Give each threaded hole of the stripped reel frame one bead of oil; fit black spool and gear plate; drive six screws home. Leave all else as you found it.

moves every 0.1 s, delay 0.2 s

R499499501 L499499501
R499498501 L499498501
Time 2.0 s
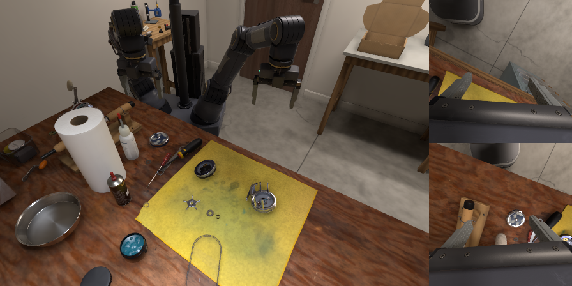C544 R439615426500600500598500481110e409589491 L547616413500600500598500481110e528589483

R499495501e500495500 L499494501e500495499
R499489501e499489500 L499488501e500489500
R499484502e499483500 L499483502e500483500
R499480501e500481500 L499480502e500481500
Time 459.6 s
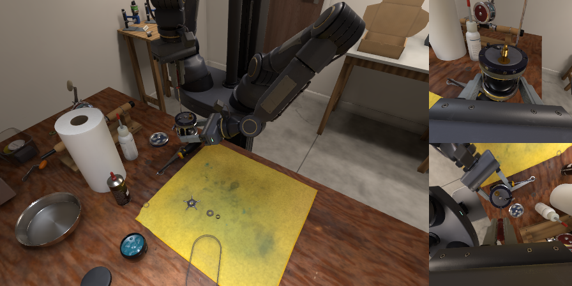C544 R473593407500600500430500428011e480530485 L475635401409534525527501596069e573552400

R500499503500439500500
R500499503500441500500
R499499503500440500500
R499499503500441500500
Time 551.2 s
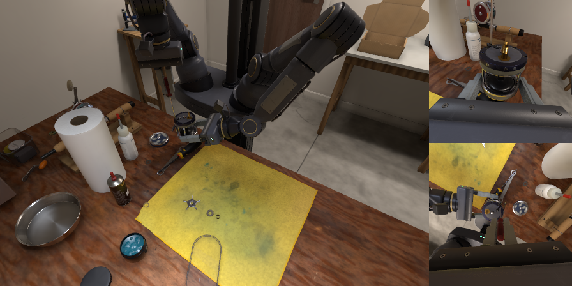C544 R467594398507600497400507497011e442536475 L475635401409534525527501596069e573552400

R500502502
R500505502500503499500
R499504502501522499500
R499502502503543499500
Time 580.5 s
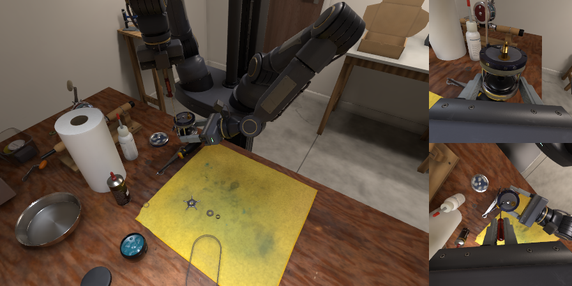C544 R468593397508600497593494535011e460532477 L475635401409534525527501596069e573552400

R499499500495440501500
R500499500495441501500
R499499500495440502500
R500500500495440502500
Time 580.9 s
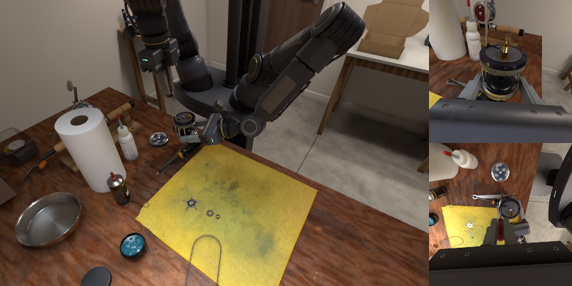C544 R467593397508600498531500595011e455533476 L475635401409534525527501596069e573552400

R501499500495439501500
R501499500495440501500
R501499501495441501500
R502500501495440501500
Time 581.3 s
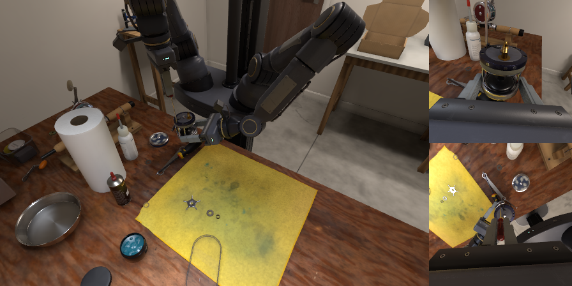C544 R467593396508600498445506584011e449535475 L475635401409534525527501596069e573552400

R501499501495443501500e493504497
R500499502497465501500
R500499502499487501500
hold
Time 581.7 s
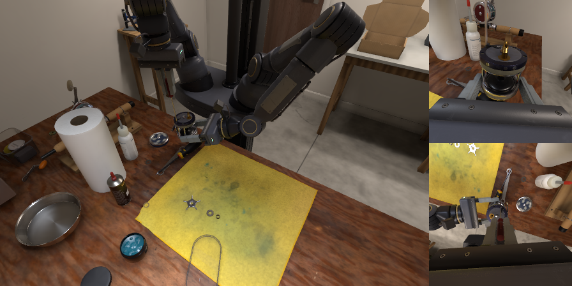C544 R468593395508600498401508512011e445536473 L475635401409534525527501596069e573552400

hold
R500502502
R500504502500504499500
R499503501501525499500
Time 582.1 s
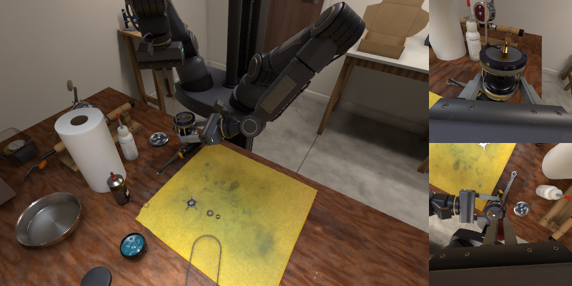C544 R468593396508600498400508500011e445537473 L475635401409534525527501596069e573552400

R499502502503547499500
R499501502505558499500
R498501502505561498500
R499501502504560498500
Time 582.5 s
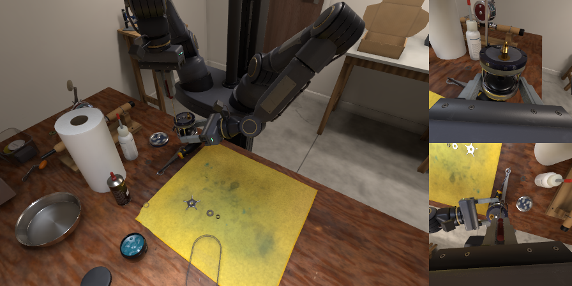C544 R468594396508600498406508534011e446536474 L475635401410534525527500596069e573552400

R499501503505561499500
R500501503505561499500
R500501503505560499500
R500501504505561499500e516496503
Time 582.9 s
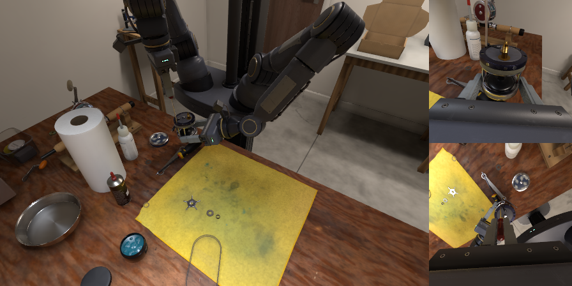C544 R467594396508600498469505595011e450534475 L475635401410534525527500596069e573552400

R500501504505561499500
R501501504505561499500
R501501503505562498500
R501501503505562498500
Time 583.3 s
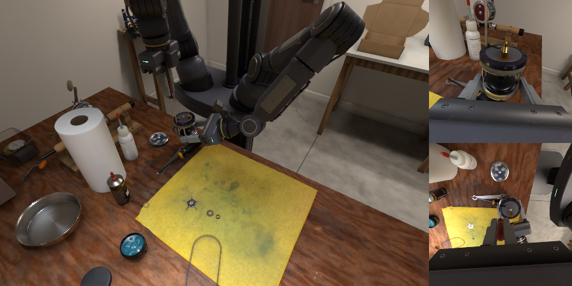C544 R467594397508600497554498584011e456532477 L475635402410534525527500596069e573552400

R501501502505562498500
R502501502505560499500
R502501502506560498500e519501497
R502501501506561498500
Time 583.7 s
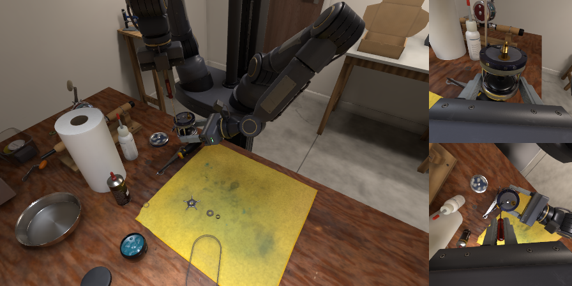C544 R468594397508600497599492509011e462531478 L475635402410534525527500596069e573552400

R502501501505561498500
R502501501505561498500
R501501501505561498500
R501501500505561498500
